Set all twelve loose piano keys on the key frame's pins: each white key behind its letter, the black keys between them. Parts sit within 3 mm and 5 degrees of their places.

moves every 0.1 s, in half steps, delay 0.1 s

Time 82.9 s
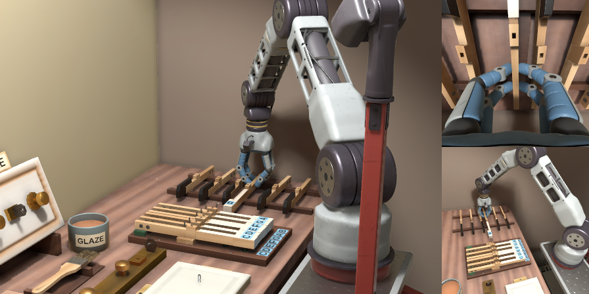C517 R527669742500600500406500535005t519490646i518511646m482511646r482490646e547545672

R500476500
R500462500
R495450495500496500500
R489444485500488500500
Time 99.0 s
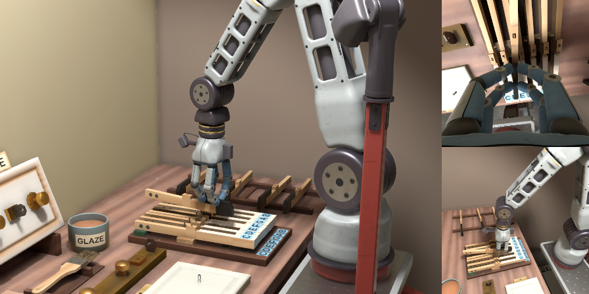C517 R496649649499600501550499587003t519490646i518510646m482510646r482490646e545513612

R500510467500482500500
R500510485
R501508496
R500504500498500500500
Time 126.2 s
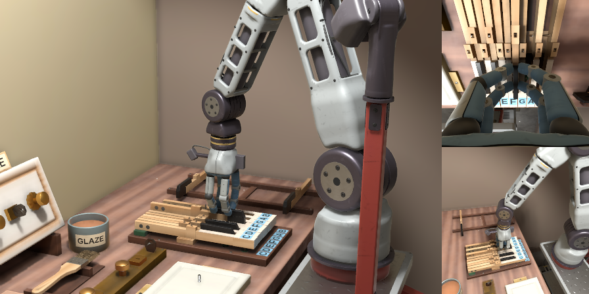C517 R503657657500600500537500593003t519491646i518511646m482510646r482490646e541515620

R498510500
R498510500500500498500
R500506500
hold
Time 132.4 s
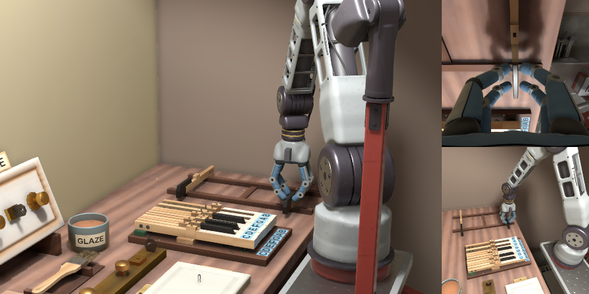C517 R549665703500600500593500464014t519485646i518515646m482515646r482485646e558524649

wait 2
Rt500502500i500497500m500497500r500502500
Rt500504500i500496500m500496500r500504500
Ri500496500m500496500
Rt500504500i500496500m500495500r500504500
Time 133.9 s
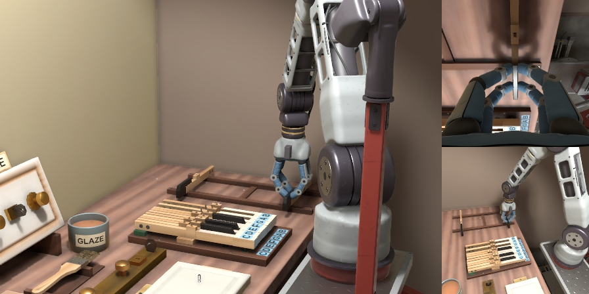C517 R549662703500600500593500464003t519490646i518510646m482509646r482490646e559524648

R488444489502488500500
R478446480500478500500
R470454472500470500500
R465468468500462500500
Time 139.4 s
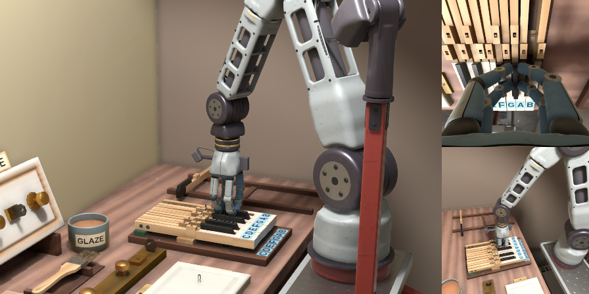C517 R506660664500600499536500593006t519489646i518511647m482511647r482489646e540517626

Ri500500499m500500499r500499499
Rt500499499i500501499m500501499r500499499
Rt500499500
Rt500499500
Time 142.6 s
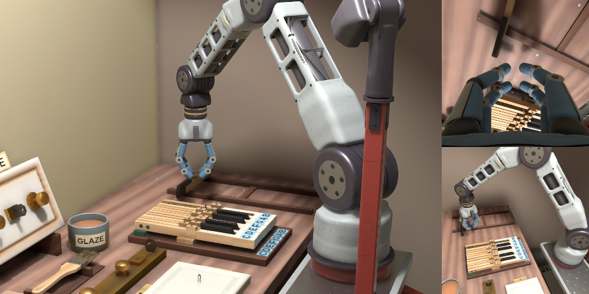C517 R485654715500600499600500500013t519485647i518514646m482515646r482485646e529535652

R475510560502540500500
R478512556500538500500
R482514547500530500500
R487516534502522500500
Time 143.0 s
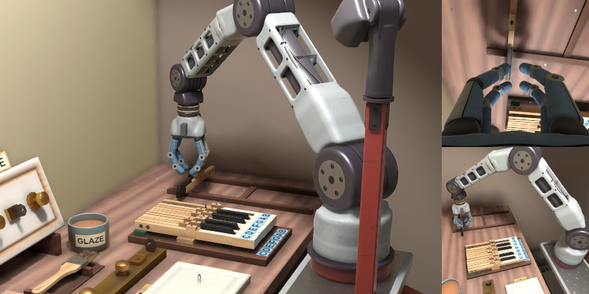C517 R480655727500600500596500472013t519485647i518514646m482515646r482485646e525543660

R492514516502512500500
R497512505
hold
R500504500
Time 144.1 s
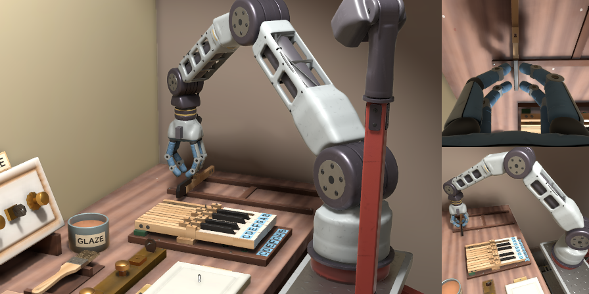C517 R479659732500600500593500463013t519485647i518514646m482515646r482485646e523548663

R500528498
R500524500
R500518500
R500512500
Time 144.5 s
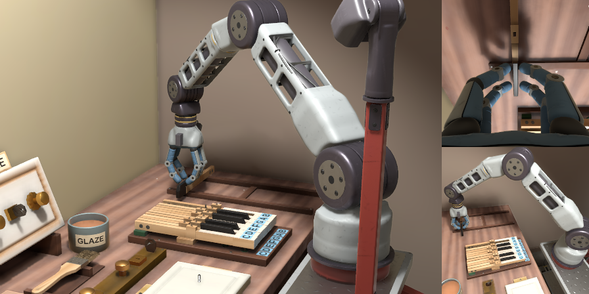C517 R479664732500600500593500463013t519485647i518514646m482515646r482485646e522550664

R500506500
hold
hold
R500504500
R500506500
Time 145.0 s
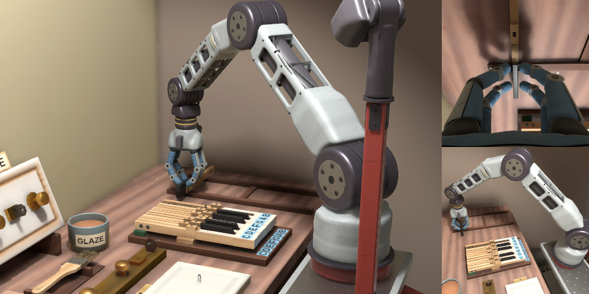C517 R479665732500600500593500463013t519485647i518514646m482515646r482485646e522550665

R500506500
hold
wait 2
Rt500504500i500497500m500497500r500503500
Rt500505500i500495500m500496500r500504500
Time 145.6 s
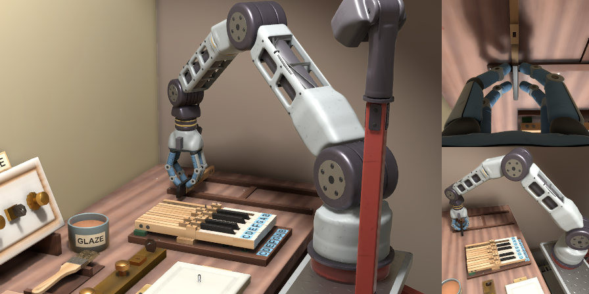C517 R479666732500600500593500463013t519485647i518514646m482515646r482485646e522551665

Rt500505500m500496500r500504500
Ri500498500m500496500r500504500
Rt500502499i500498499m500499500r500501500
Rt500509496i500488495m500489496r500510496
Rt500515492i500478489m500480490r500520490
Rt500519490i500473485m500475486r500525486
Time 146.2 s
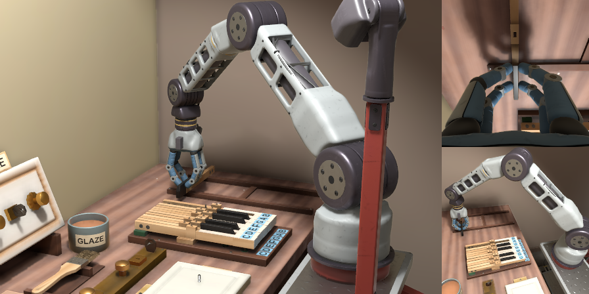C517 R479666732500600500593500463006t519489647i518512647m482512647r482489647e522551665

R500496500i500474486
R500490500
R500476500
R500462500m500477488r500523488
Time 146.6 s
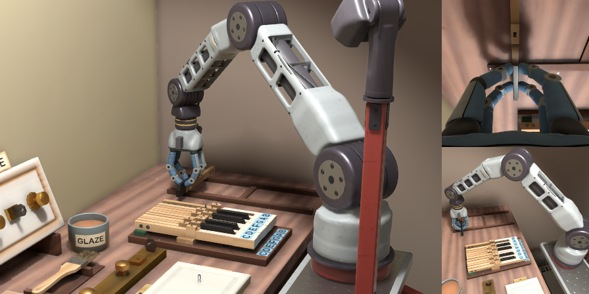C517 R479665732500600500593500463004t519491646i518511646m482510646r482490646e522550665

R503448495500496500500
R508442484500488500500
R514444470500478500500
R521454458500468500500
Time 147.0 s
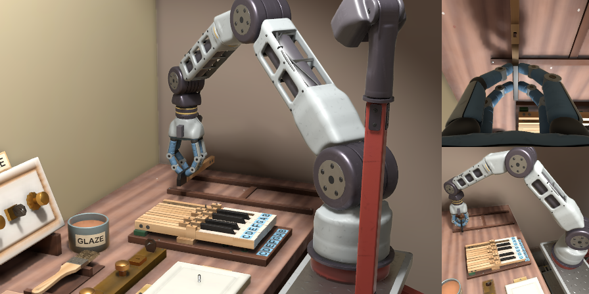C517 R480656730500600500594500466004t519491646i518511646m482510646r482490646e524545661

R525466449500462498500
R528476445500460498500
R526486445500460500500
R528496445500460500500
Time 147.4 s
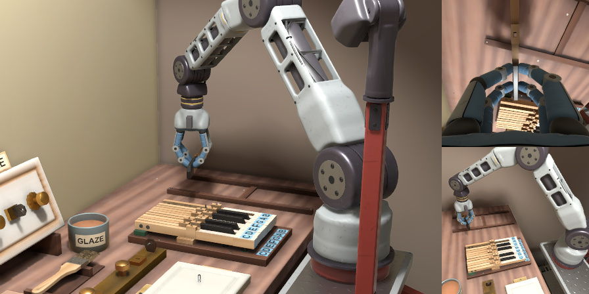C517 R485648719500600501600500494004t519491646i518511646m482510646r482490646e530534651

R526500445500460500500
R526500445500458500500
R526498445500458500500
R527500443500460500500
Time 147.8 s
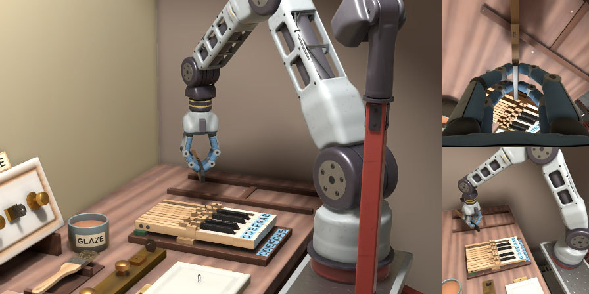C517 R490648710500600501598500519004t519491646i518511646m482510646r482490646e533529645

R527500443500460500500
R528500445500460500500
R528500445500460500500
R528500445500460500500
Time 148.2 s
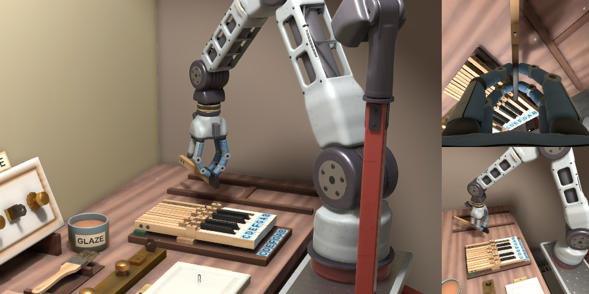C517 R495648698499600501589500546004t519491646i518511646m482510646r482490646e537523638

R526500445500460500500
R526500445500460498500
R526500445500460500500
R526502445498458500500
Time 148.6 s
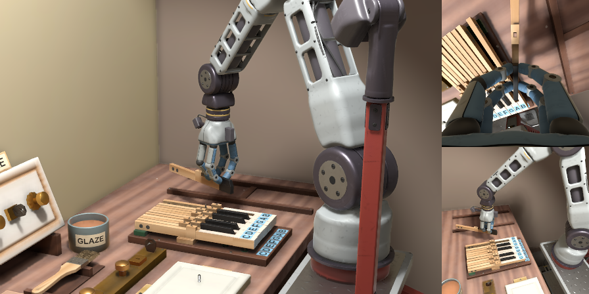C517 R501648687499600501572500569004t519491646i518511646m482510646r482490646e541519631

R528504447498460500500
R526508447500460500500
R524508452500466500500
R518510461500472500500
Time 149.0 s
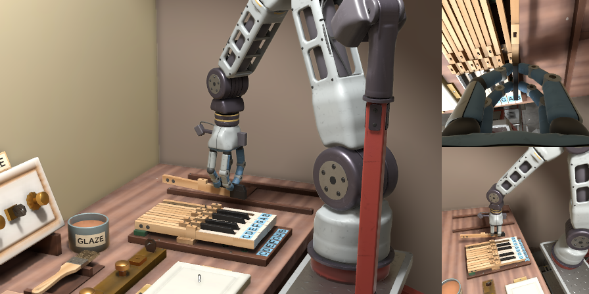C517 R506649676499600500549500587004t519491646i518511646m482510646r482490646e545516624

R512510476500482500500
R505508489
R500506498
R500504502
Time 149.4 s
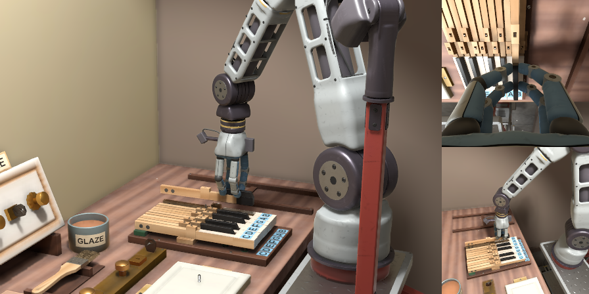C517 R509651670499600500536500593004t519491646i518511646m482510646r482490646e546515622

R500504502
R500502500
hold
hold
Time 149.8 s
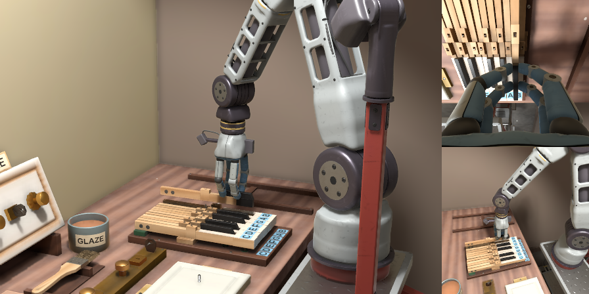C517 R509651670499600500537500593004t519491646i518511646m482510646r482490646e546515622

hold
R500502500
R500506500
R500510500
R500510500
R500508500
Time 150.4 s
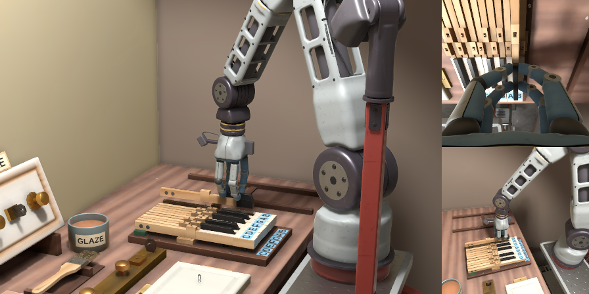C517 R509652670499600500537500593004t519491646i518511646m482510646r482490646e545515623

R500508500
R500510500
R500512500
R500512498
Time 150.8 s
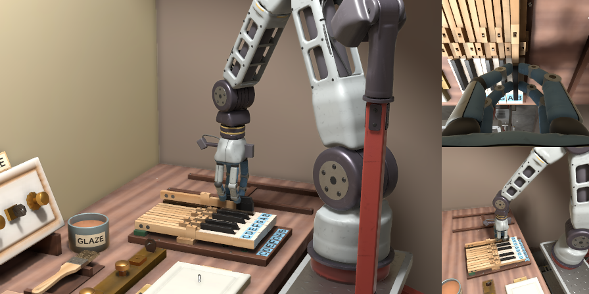C517 R509655670499600500537500593004t519491646i518511646m482510646r482490646e544516625

R500512500
R500512500
R500512500500500498500
R500512500
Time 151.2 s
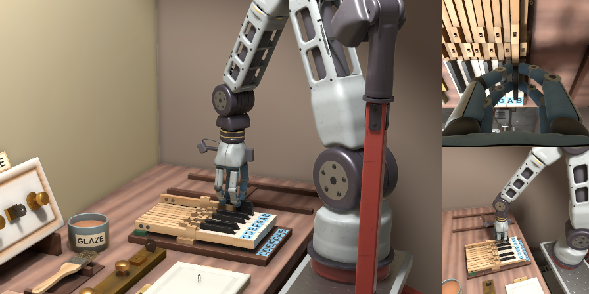C517 R509657670499600500537500593004t519491646i518511646m482510646r482490646e543517626

R500512500
R500510500
R500508500
Rt500517491m500476487
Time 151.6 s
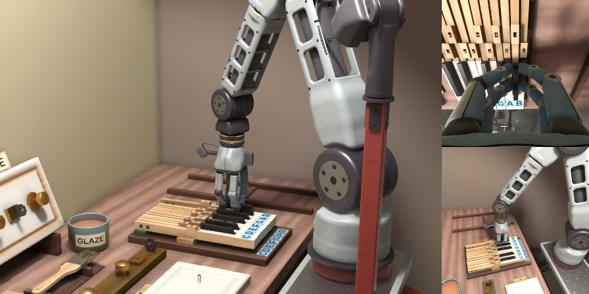C517 R509659670500600500537499593004t519491646i518511646m482510646r482490646e541518628

hold
hold
R500500500498500500500t500511495i500483492m500484493r500516493
Rt500503499i500496499m500496499r500504499
Rt500499500i500501500m500501500r500499500
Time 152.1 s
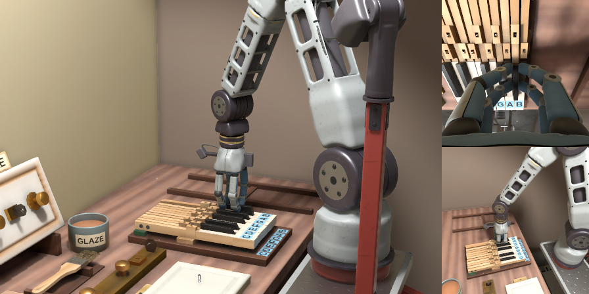C517 R509660670501600500537500593005t519490646i518511646m482511646r482490646e541518629

hold
Rt500499499i500500499m500500499
Ri500500499m500500499r500500499
Rt500498500i500502500m500502500r500498500
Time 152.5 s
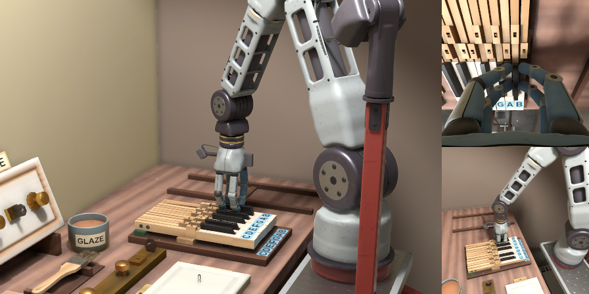C517 R509660670501600500537500593008t519488646i518513646m482512646r482488646e541518629

Ri500502500m500502500
Rt500499500
Rt500499500
Rt500499500
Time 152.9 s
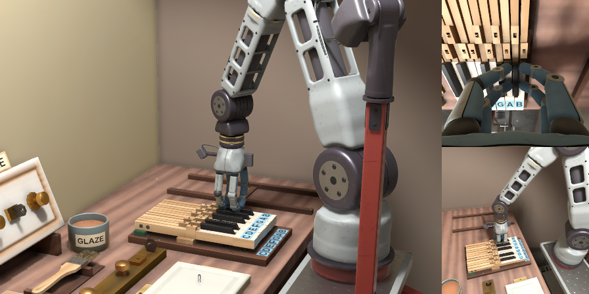C517 R509660670501600500537500593012t519486646i518515646m482514646r482487646e541518629

Rr500499500
Rt500499500
R500498500t500497500i500503500m500503500r500497500
R500488500t500493500i500506500m500506500r500493500
R498476500t500490500i500509500m500510500r500490500
R497458495t500489500i500511500m500511500r500488500
R495442488t500489500i500512500m500512500r500488500
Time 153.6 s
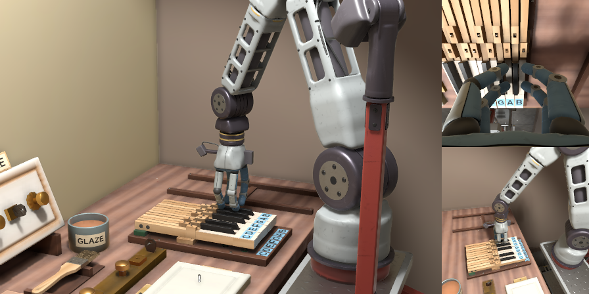C517 R509658670501600500537500593024t519480646i518519646m482519646r482481646e542517627

R490424473t500489500i500512500m500512500r500488500
R483414459i500509500
R481410452
R482416456
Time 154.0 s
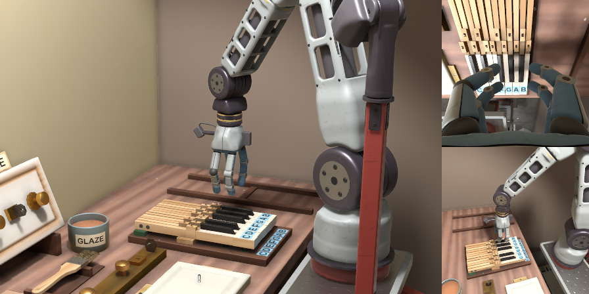C517 R506643665500600500537500593050t519467646i518533646m482533646r482467646e550512615

R486428464
R489444470
R491462479
R495478488
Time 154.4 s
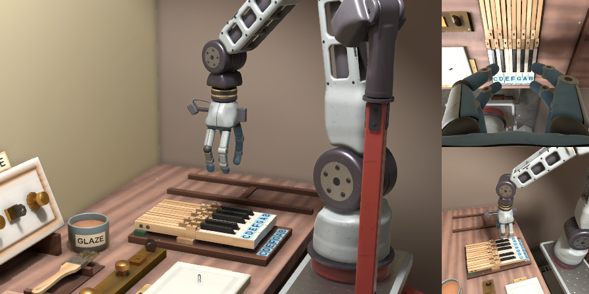C517 R503628657501600500537500593053t519465646i518535646m482534646r482466646e558509603

R497490495
hold
R500500500
hold
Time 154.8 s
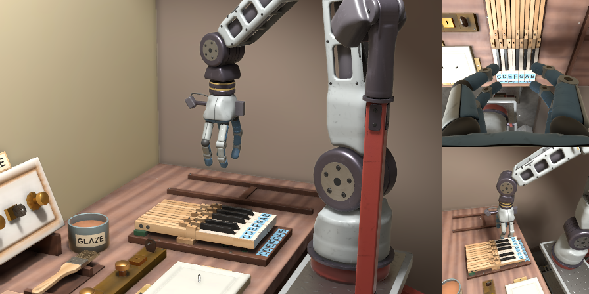C517 R503625655501600500537500593053t519465646i518535646m482534646r482466646e560509602

hold
hold
hold
hold
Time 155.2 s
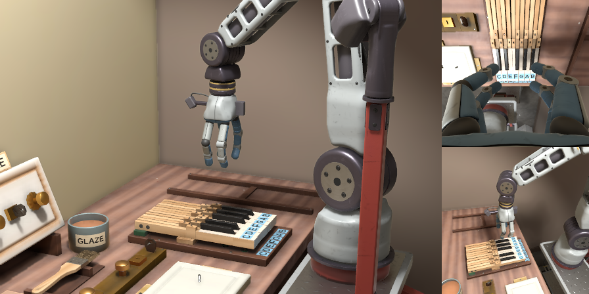C517 R503625656501600500537500593053t519465646i518535646m482534646r482466646e560509602

hold
hold
hold
hold
